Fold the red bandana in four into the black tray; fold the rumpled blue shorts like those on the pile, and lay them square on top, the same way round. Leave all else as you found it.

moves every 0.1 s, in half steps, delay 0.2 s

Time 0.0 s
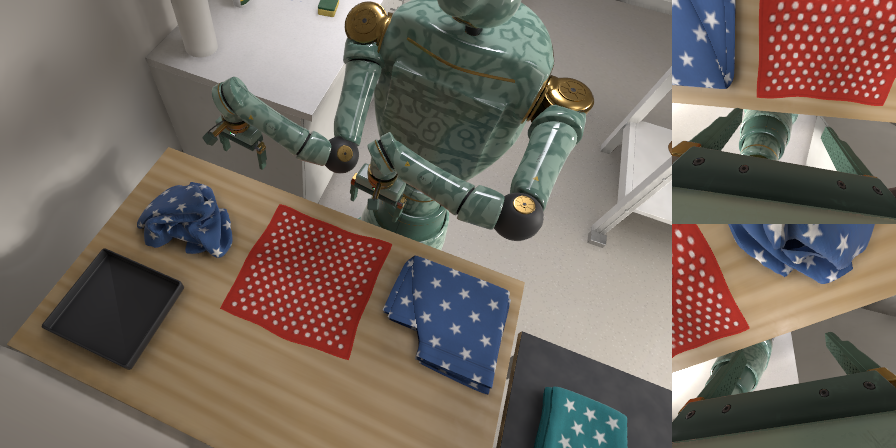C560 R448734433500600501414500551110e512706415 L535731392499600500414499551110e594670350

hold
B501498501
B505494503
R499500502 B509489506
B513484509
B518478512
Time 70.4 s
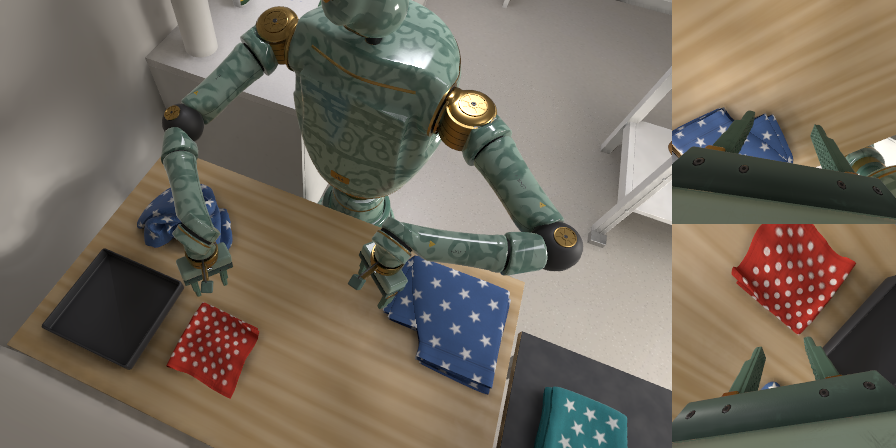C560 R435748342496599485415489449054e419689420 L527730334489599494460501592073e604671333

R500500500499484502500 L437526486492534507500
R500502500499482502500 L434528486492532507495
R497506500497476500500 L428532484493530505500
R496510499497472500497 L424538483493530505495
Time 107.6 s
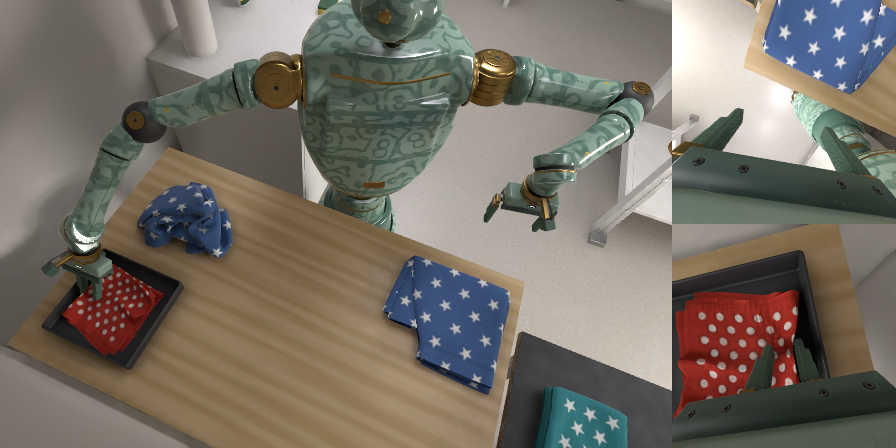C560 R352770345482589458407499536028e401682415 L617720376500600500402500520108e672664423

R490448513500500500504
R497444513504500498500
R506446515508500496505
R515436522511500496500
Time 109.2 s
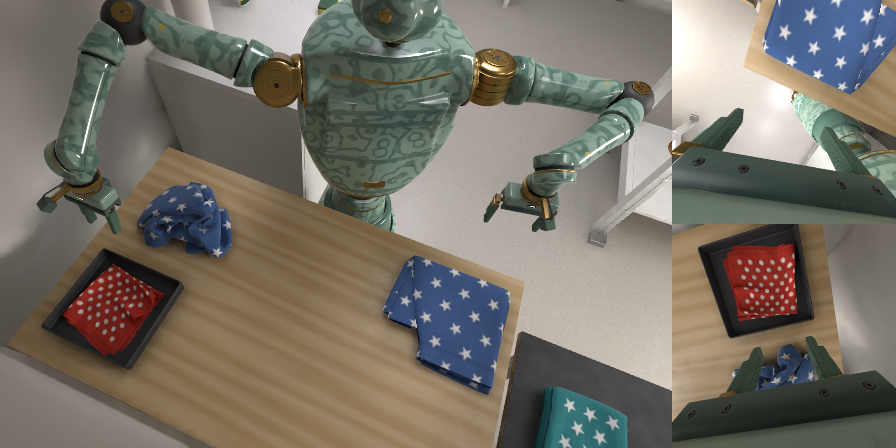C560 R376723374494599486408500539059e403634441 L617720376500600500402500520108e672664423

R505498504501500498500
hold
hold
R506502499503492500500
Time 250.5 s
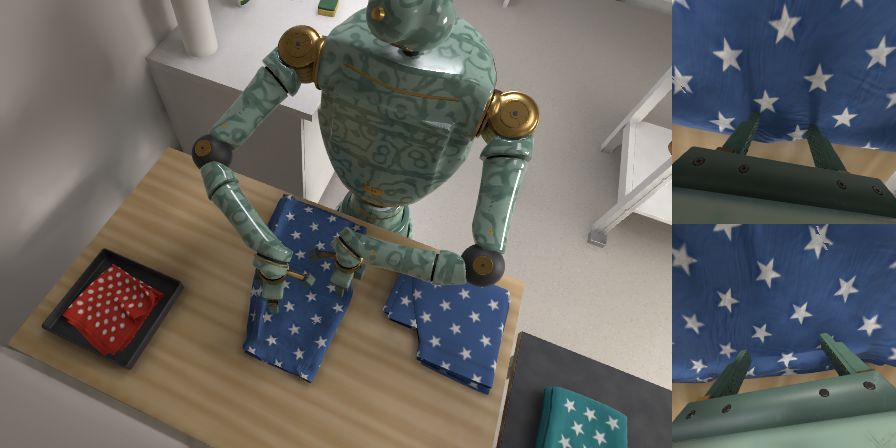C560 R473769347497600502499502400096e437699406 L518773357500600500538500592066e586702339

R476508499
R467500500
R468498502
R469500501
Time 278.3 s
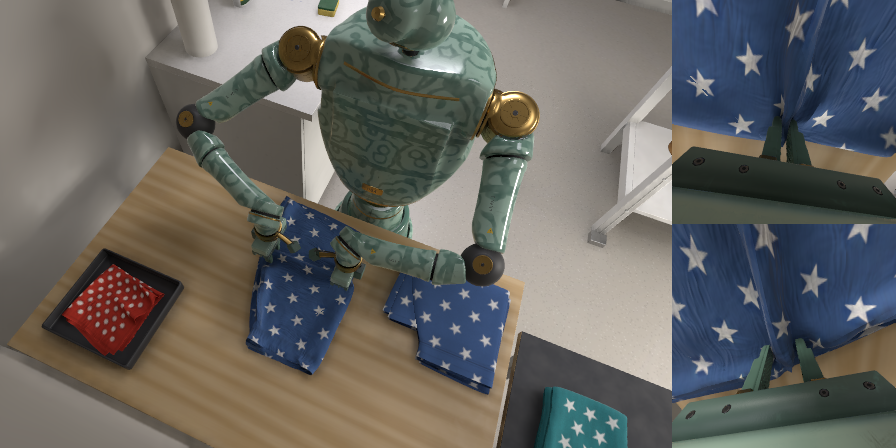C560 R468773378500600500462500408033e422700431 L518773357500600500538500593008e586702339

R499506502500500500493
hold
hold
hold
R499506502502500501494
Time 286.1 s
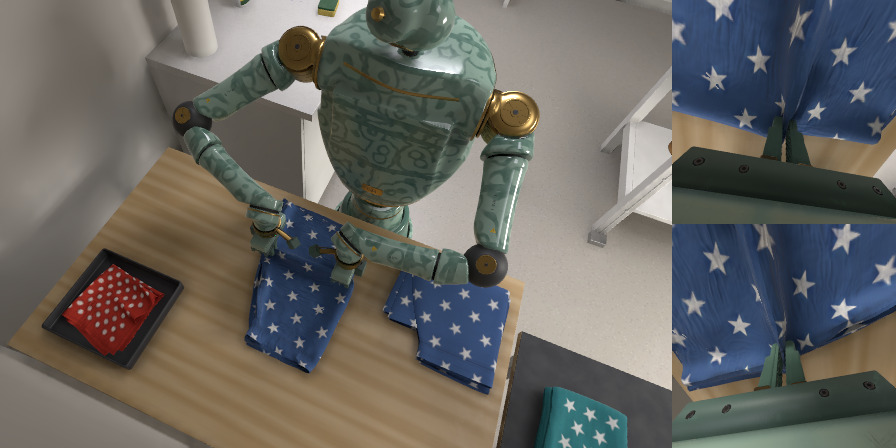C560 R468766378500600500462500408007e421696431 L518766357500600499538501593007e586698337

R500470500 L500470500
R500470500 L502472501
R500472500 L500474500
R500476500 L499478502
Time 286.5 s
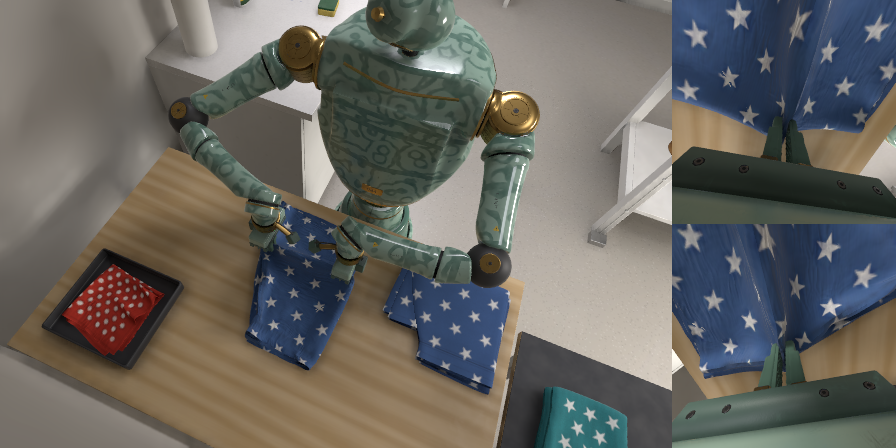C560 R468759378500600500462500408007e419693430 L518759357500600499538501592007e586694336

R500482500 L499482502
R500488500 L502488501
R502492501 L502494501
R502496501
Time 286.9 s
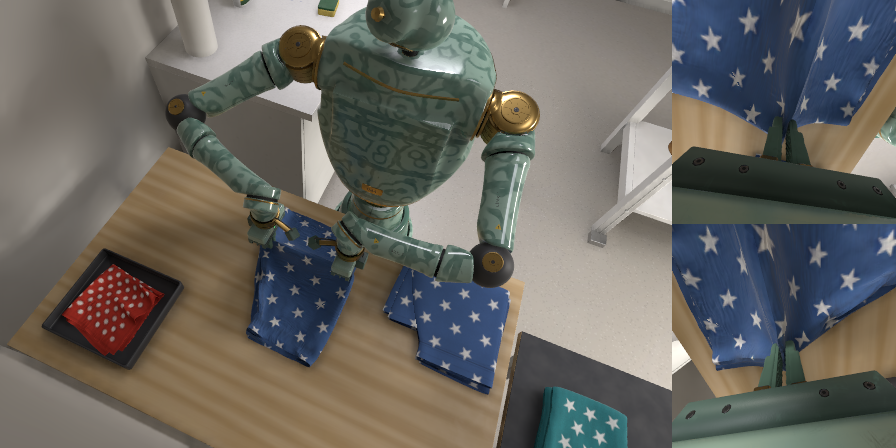C560 R467756378500600500462500408007e419691430 L518756357500600500538500592007e586691335

L500498500
hold
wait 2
R500486500 L500486500
R500470500499500502500 L500470500
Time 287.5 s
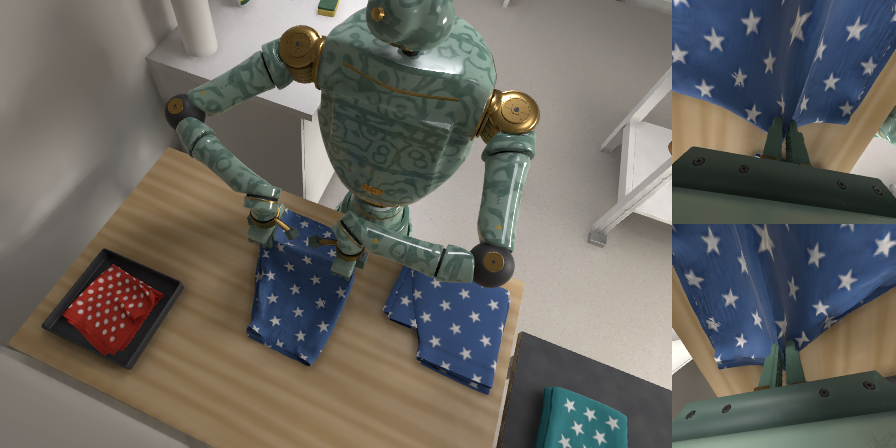C560 R468755378500600500462500408007e419690430 L518755357500600500538500592007e586691335

R500454500 L500454500499500502500
R500446500497500500500 L500446500
R500442500497500500500 L500442497497500500500
R498440499 L500440497497500500500
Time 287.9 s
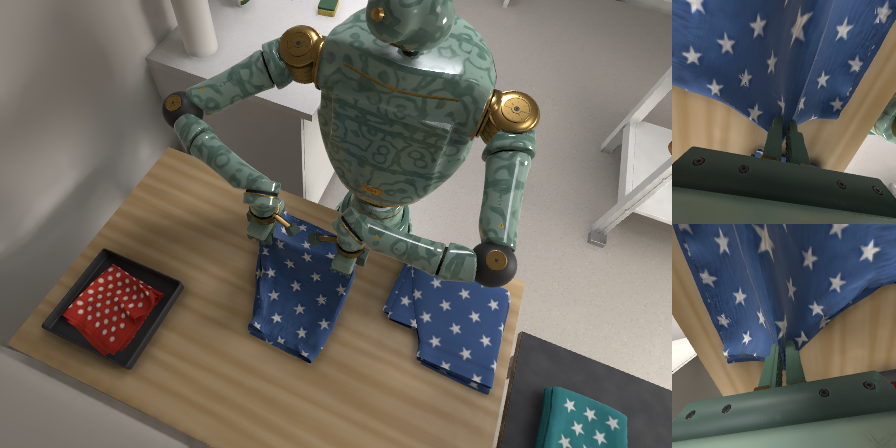C560 R468748378499600499462499407006e417686430 L517748357499600499538501592007e586685333

R498440496499500502500 L500440497497500500500
R498440496496500502500 L498440496497500500500
R500442497 L498442496497500500500e498462496
R498442496499500502500 L498442496497500500500
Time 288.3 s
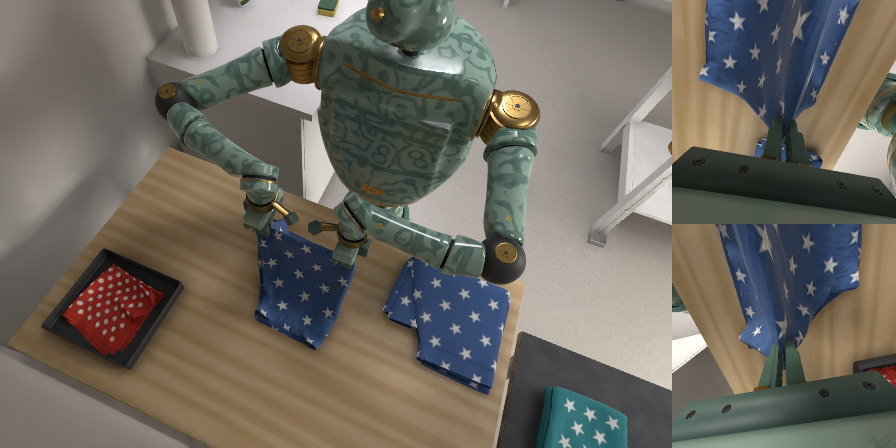C560 R467735377499600497462497407006e416678429 L517735356499600497538503592007e585675331

R498440493499500502500 L498440493497500500500
R498440493497500500500 L498440493497500500500
R498442493497500500500 L498440493496500502500
R496442492496500502500 L496442492496500502500
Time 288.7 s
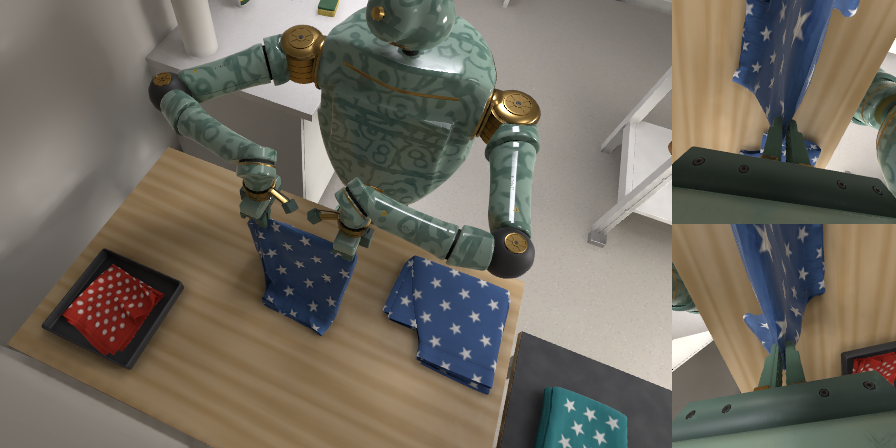C560 R467722375498600495462495408006e415670428 L517723355498600495538505592007e585665330

R494442485495500503500 L494444485496500502500
R492446478495500503500 L492446478493500502500
R488450470495500503500 L489450469492500504500
R486454466492500504500 L486454463492500504500e498480503
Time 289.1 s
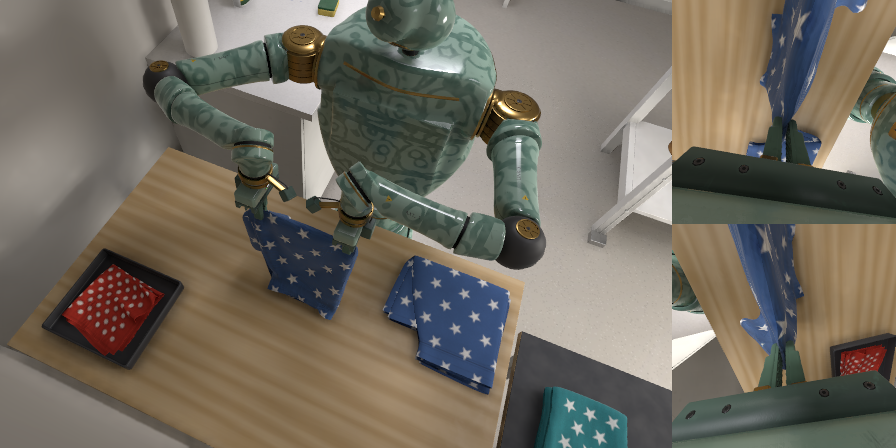C560 R465709372496600491462490408006e415663426 L515709351496600491538510592007e585656331

R484456462492502504500 L484456462493500502500
R484460459493500502500 L484460459493500502500
R483460456493500502500 L482462458493500502500
R482462458493500502500 L482464458493500502500
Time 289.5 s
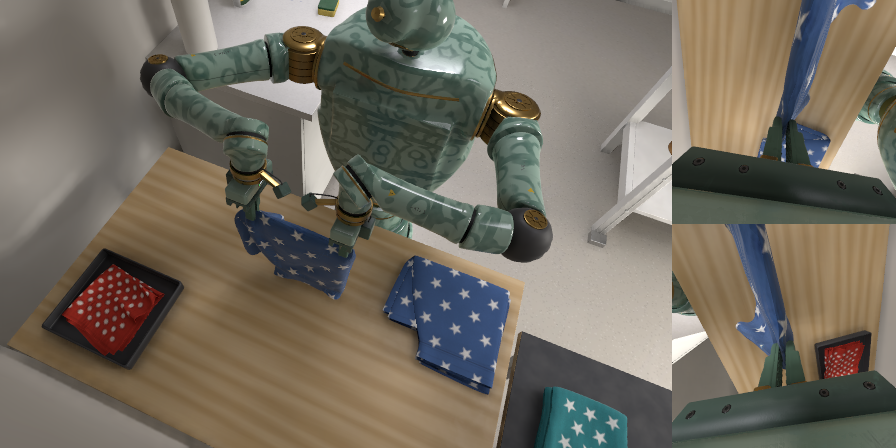C560 R462700365494599487462486409006e417659423 L512700344494599486538515591007e585652331

R484466462495500503500 L484466462493500502500
R486472466495500503500 L486470466495500503500
R490480474 L490478474496500502500
R492484484496500502500 L494486482
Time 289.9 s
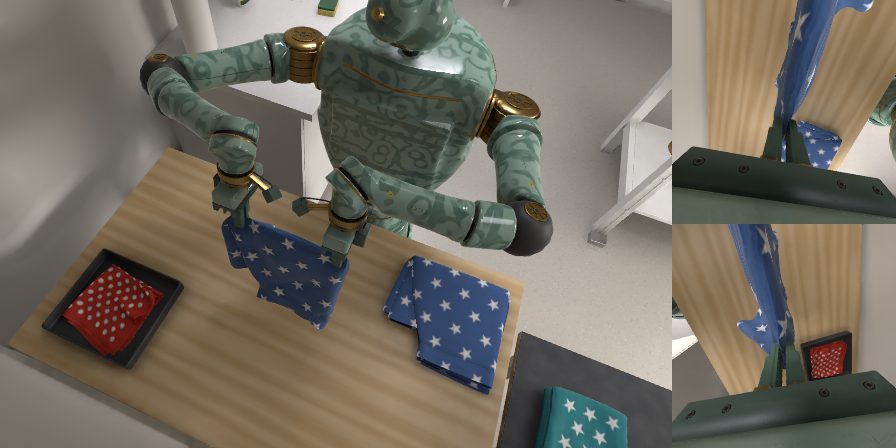C560 R458693356493598483463482409006e419656420 L508693335493598482537519591007e583649332

R498490493 L499492492497500500500
hold
L502498501
hold
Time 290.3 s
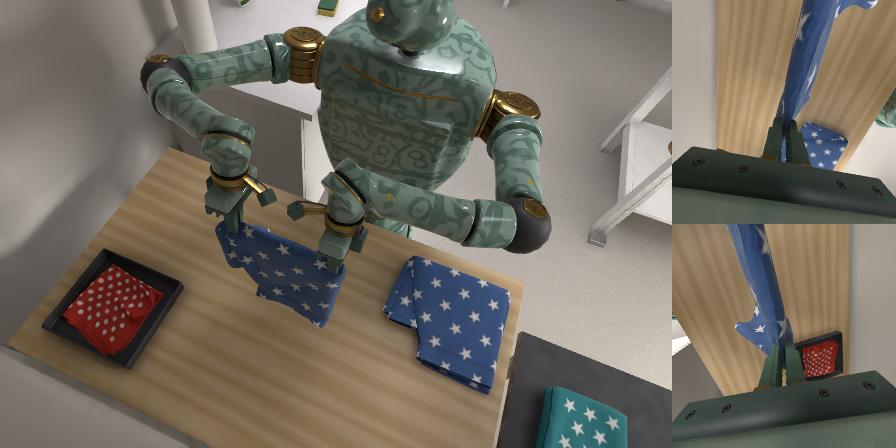C560 R457691353492598481463480409006e419655419 L507691332492598481537521590007e583648333

hold
hold
hold
hold
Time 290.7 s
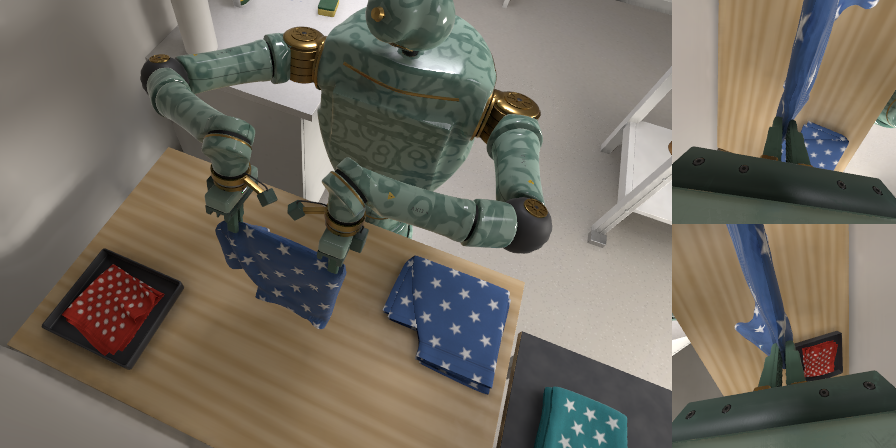C560 R457691352492598481463479409006e419655419 L507691332492598481537521590007e583648333

hold
hold
hold
hold
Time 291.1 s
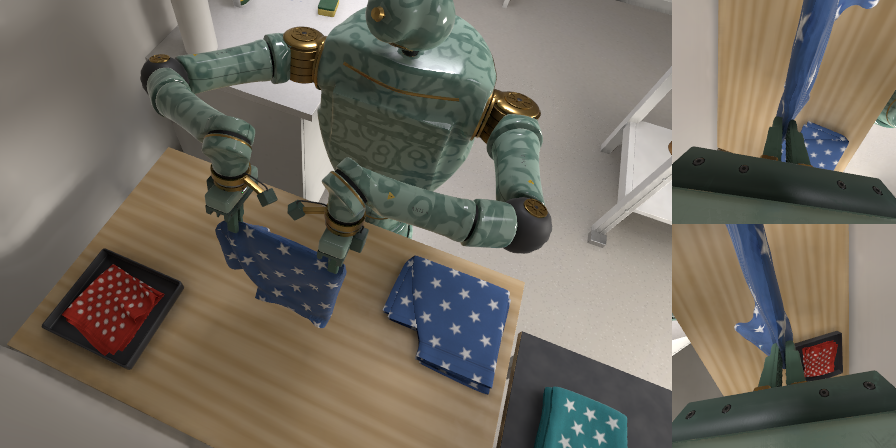C560 R457691353492598481463479409006e419655419 L507691332492598481537521590007e583648333

hold
hold
hold
hold
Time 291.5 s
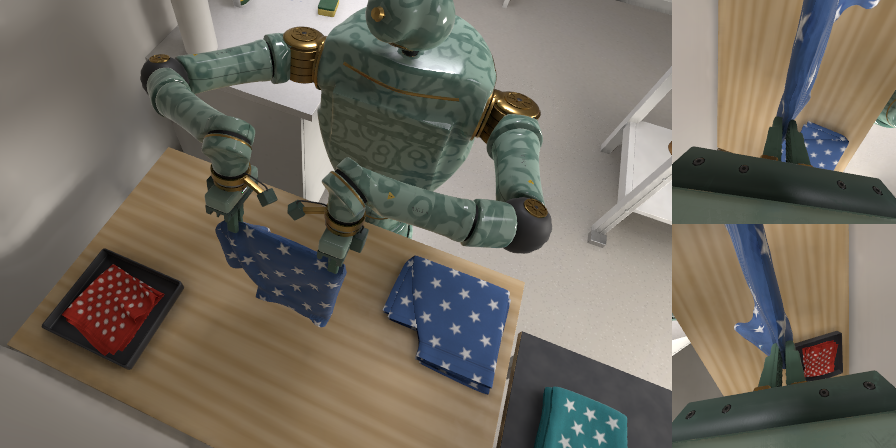C560 R457691353492598481463479409006e419655419 L507691332492598481537521590007e582648333

hold
hold
hold
hold
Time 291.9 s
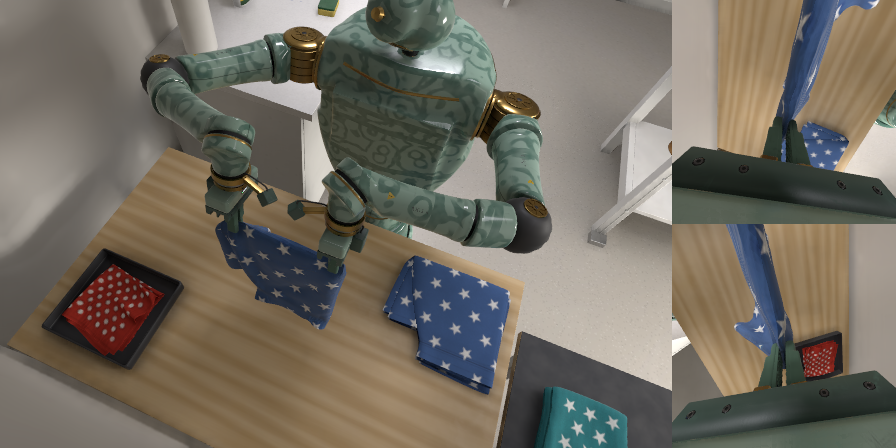C560 R457691353492598481463479409006e419655419 L507691332492598481537521590007e583648333

hold
hold
hold
hold
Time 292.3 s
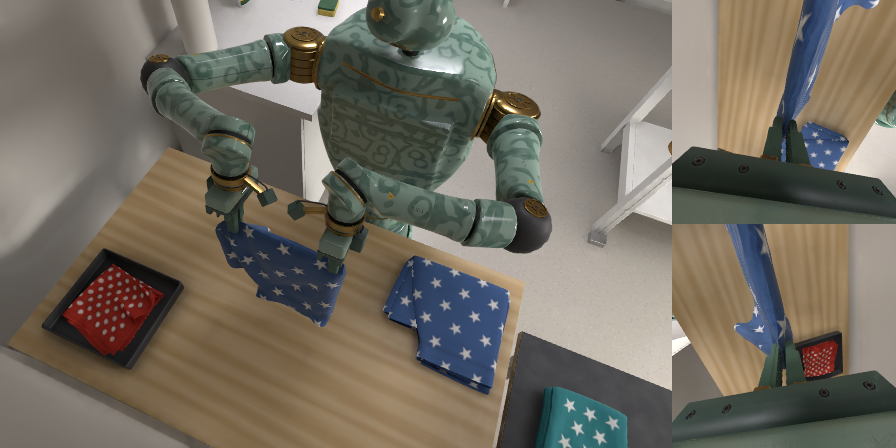C560 R457691353492598481463479409006e419655419 L507691332492598481537521590007e583648333

hold
hold
hold
hold
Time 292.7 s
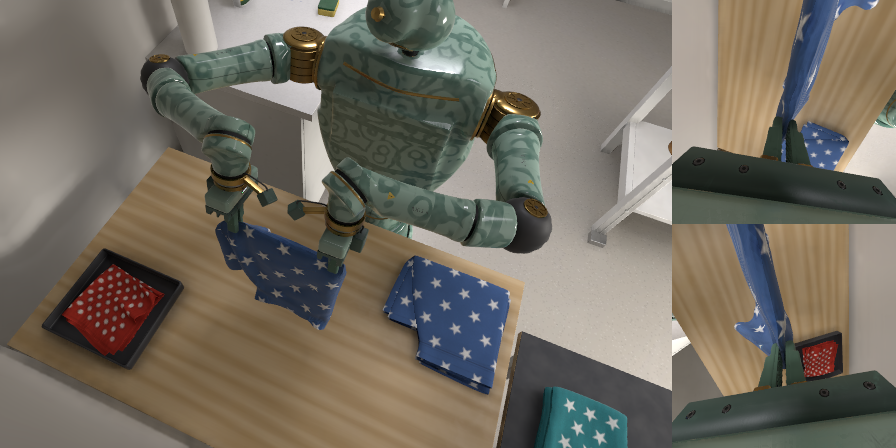C560 R457691353492598481463479409006e419655419 L507691332492598481537521590007e583648333

hold
hold
R500500500500494500500 L500496500
R500500500500486500500 L500494500500500497500
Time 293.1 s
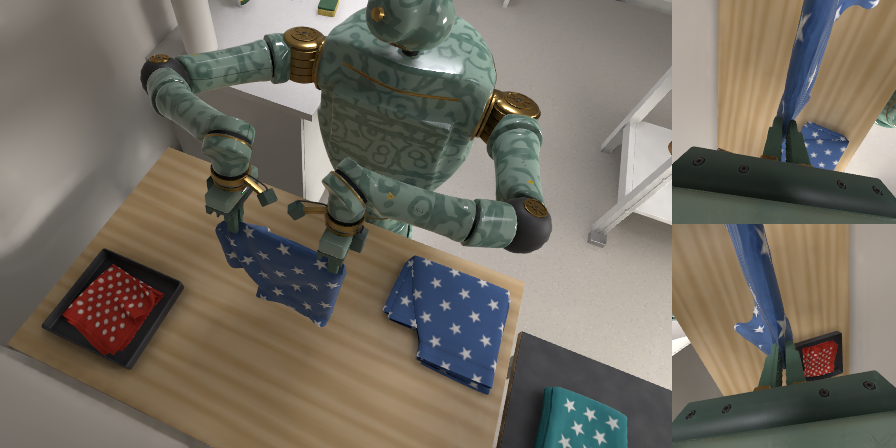C560 R457691353492598481463479409006e419655419 L507691332492598481537521590007e583648333

R500500500503480500500e498516499 L500492503501500496500
R500502503503474500500 L500492503499500494500
R502502501503472500500 L502490501501500493500
R502502501503472500500 L502490501501500493500
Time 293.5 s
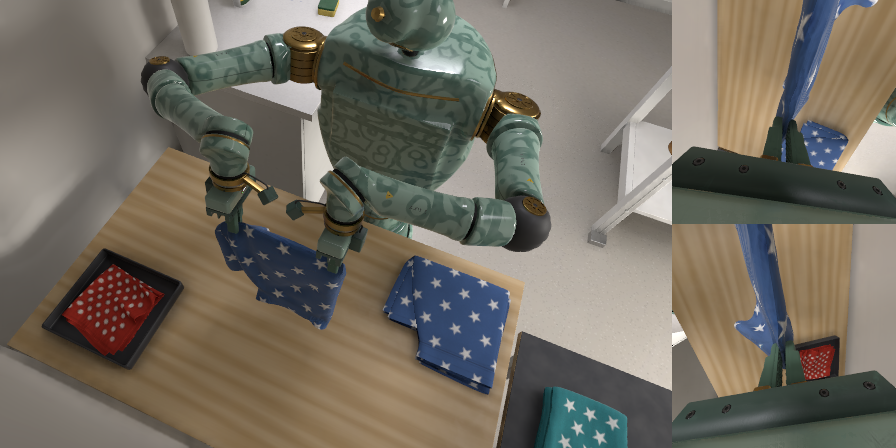C560 R457691352495598482476481405006e419658418 L507690332495598481538519590007e581646333

R502502501504470498500 L500490500501500493500
R502502501504470498500 L500492500501500493500
R500500503503472500500 L500490500499500494500
R500502503503472500500 L502490501499500494500
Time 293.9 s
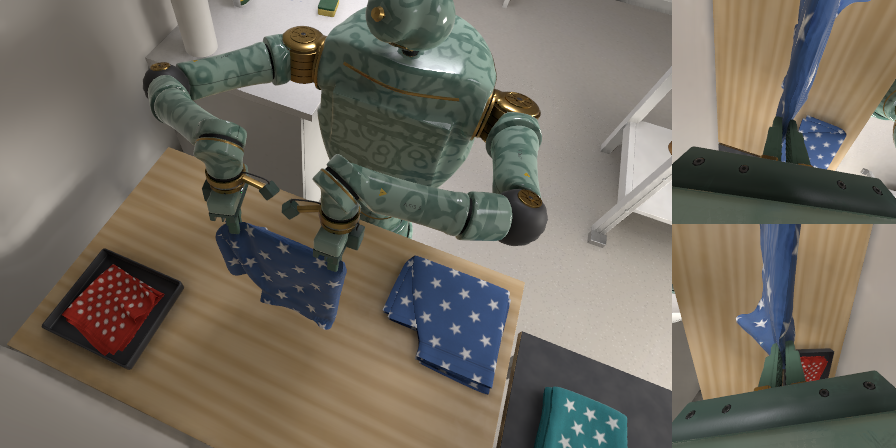C560 R457692352500599484497484401006e419660418 L507688332501598482539516591007e578644335

R502502501503474500500 L502492501501500496500
R500500500503478500500 L502492501501500496500
R499500502502484501500 L502494501501500496500
R500500503500488500500 L502494501500500497500
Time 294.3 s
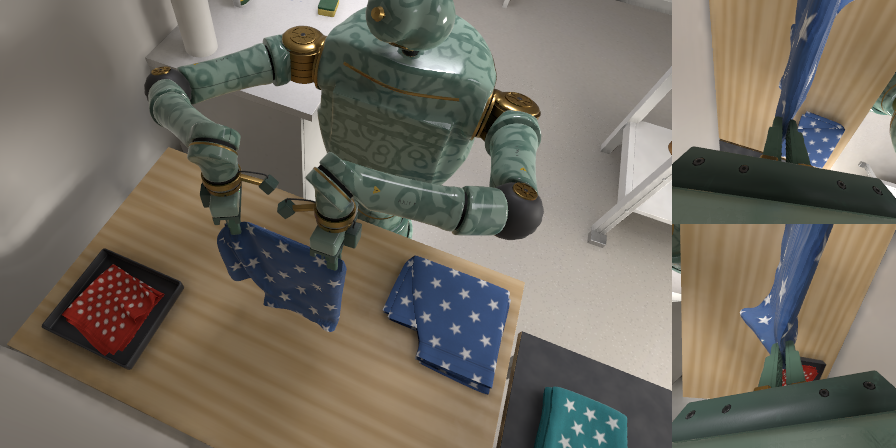C560 R457692352504599486514486402006e419662417 L507687332504598482539515591007e576642336

hold
hold
hold
hold
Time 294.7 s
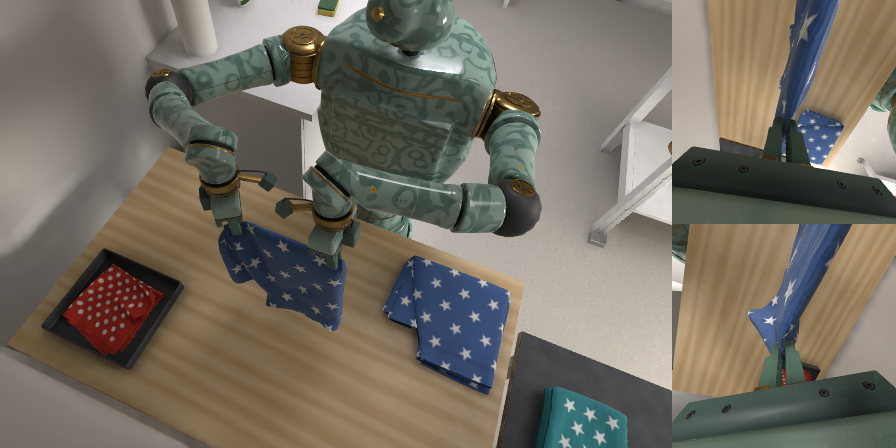C560 R457693352505599487521486403007e419663418 L507686332505598483540514591007e576641336

hold
hold
R499498502
hold
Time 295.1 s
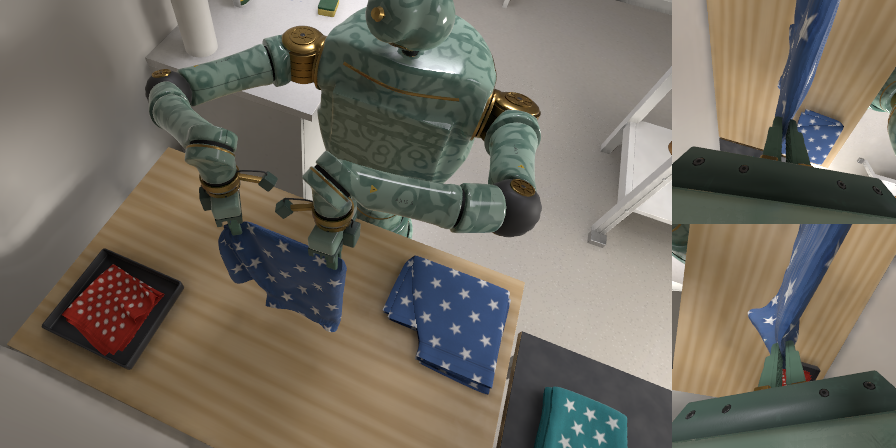C560 R457693352505599487521486403007e419663418 L507686332505598483540514591007e576641336

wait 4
B499501500
B497505500
B494510500
B490516500
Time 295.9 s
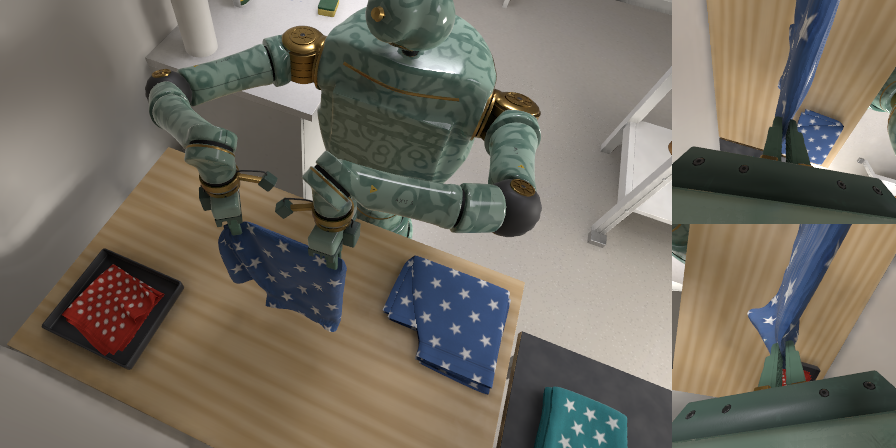C560 R458693352505599487521486403007e420663418 L507686332505598483540514591007e577641337

B486521501
B482526501
B479531501
B477535501
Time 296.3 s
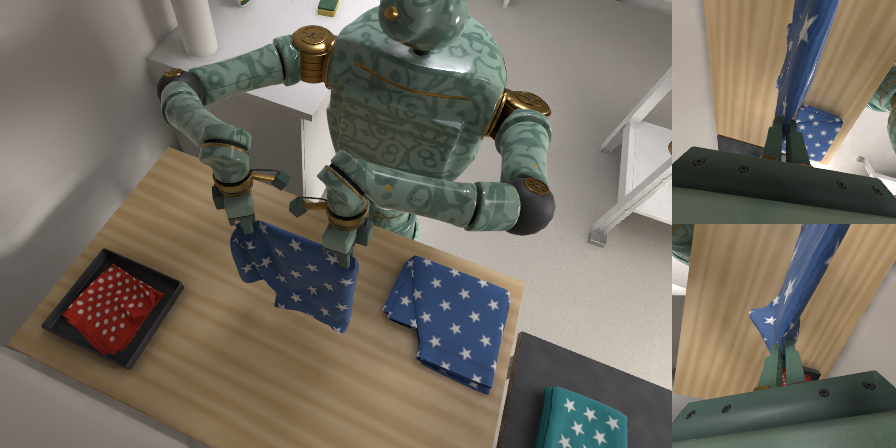C560 R467693354505599487521486403007e431663419 L516686333505598483540514591007e587641339

B475538501
B473541501
B471544501
B470546501
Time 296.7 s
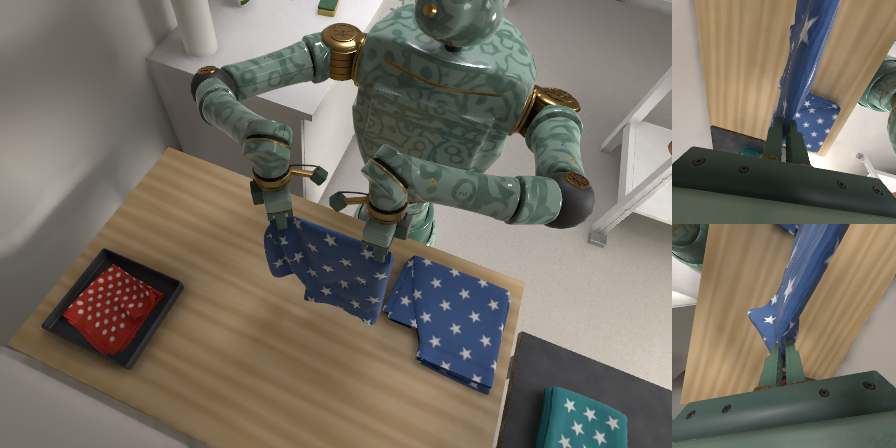C560 R488693358505599487522486403007e450663423 L538686337505598483539514591007e607641342

B469547501
B469546501
B470546501
B471545501
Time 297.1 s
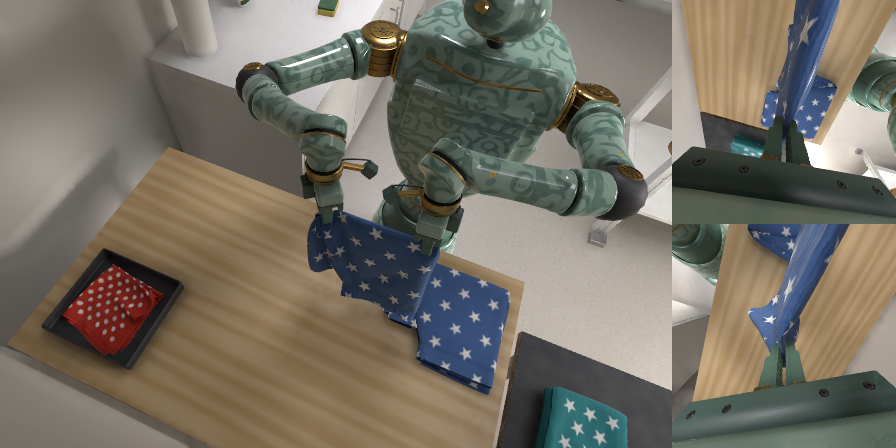C560 R510693361505599487522486403007e474663427 L559686341505598483539514591007e631641347

B472543500
B473540501
B475538501
B478534501
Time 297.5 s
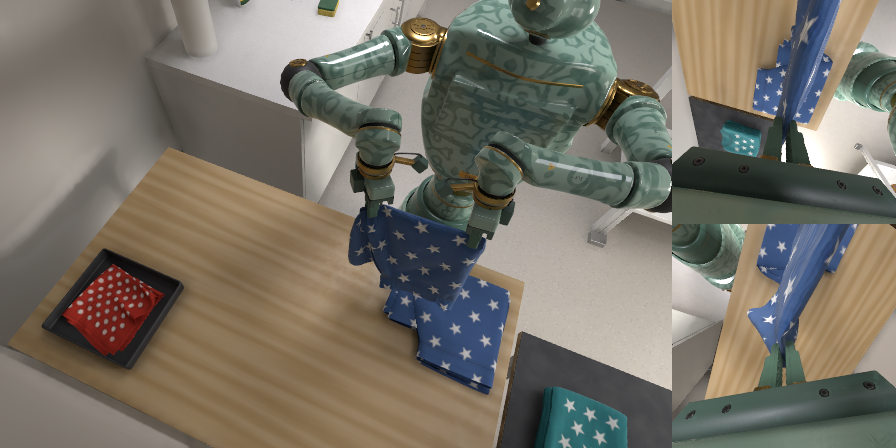C560 R532693365505599487522486403007e496663431 L582686345505598483539514591007e653641351

B481529500
B484524500
B487520501
B490515501
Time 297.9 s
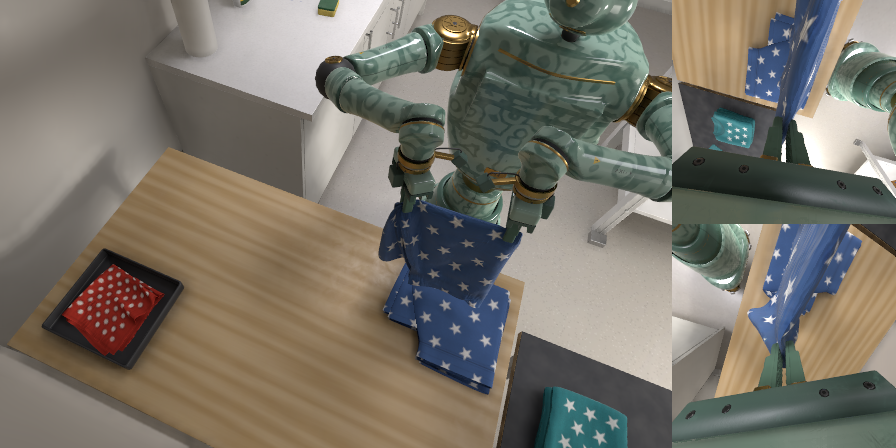C560 R551693369505599487522486404007e511663434 L600686349505598483539514591007e669641354

B494509500
hold
hold
L497500500
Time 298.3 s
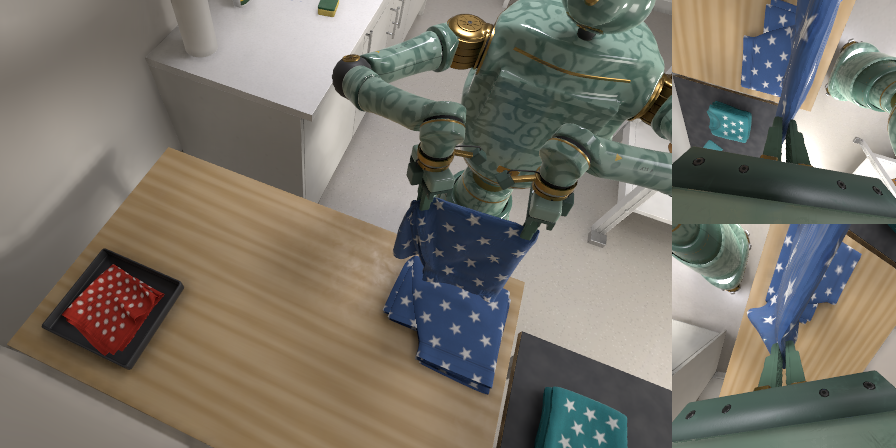C560 R556692370505599487522486404007e517663434 L606686350505598483539514591007e674641355

hold
hold
hold
hold
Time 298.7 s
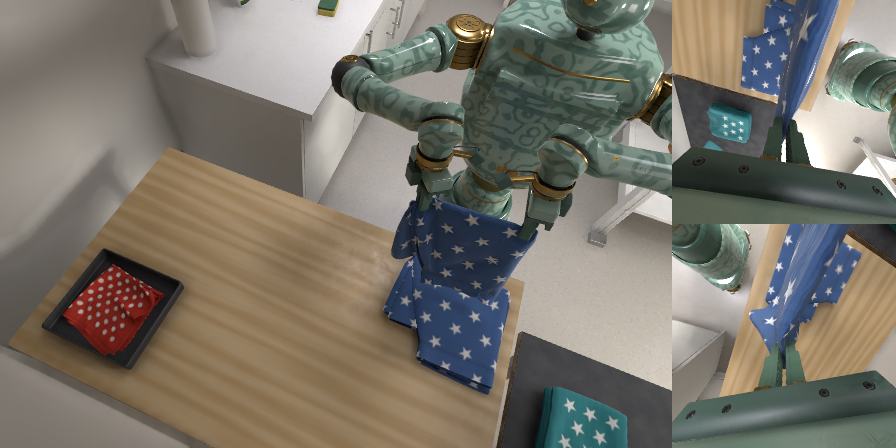C560 R556693370505599487522486404007e517663434 L605686350505598483539514591007e674641355

hold
R502498501 L502498501
hold
hold
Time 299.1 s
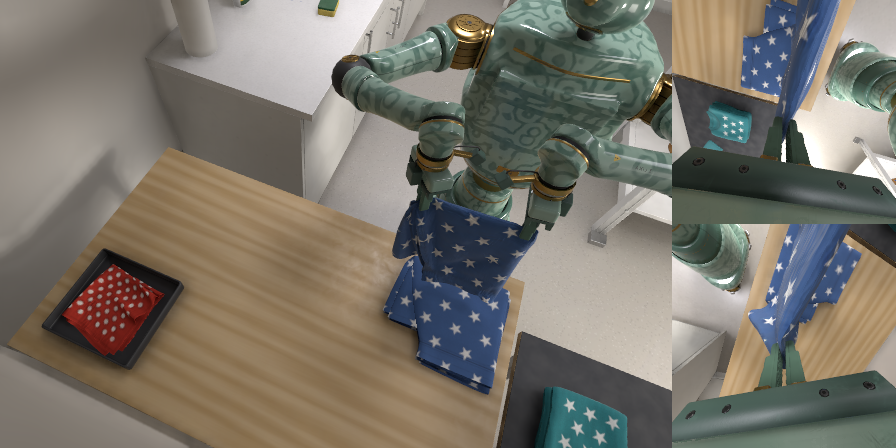C560 R555693370505599487522486404007e517663434 L605686350505598483539514591007e674641355

hold
hold
hold
hold
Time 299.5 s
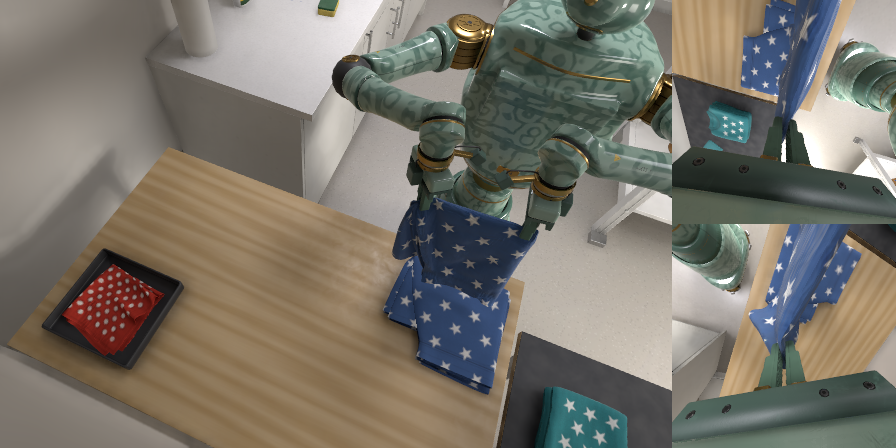C560 R555693370505599487522486404006e517663434 L605686350505598483539514591007e674641355

hold
hold
hold
hold
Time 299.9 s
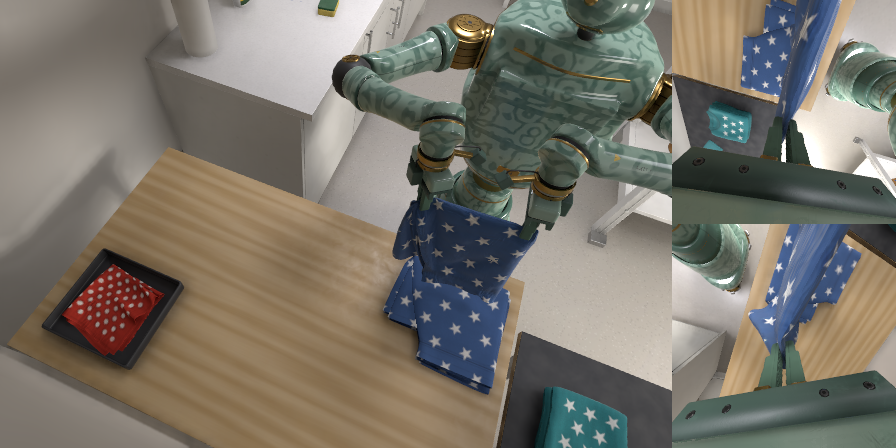C560 R555693370505599487522486403006e517663434 L605686350505598483539514591007e674641355

hold
hold
hold
R500502490 L501502488
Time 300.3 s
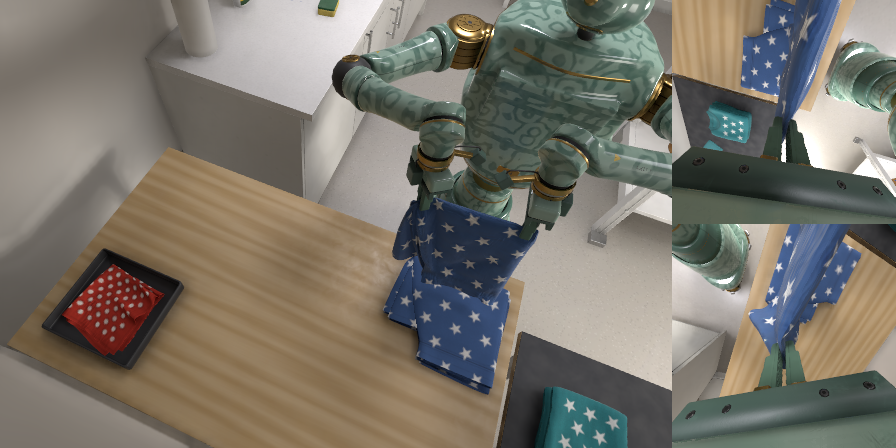C560 R555693370505599487522486403006e517663434 L605686350505598483539514591007e674641355

R499504476 L500504474
R497508462 L499508459
R497510452 L498510450
R498510448 L498510448
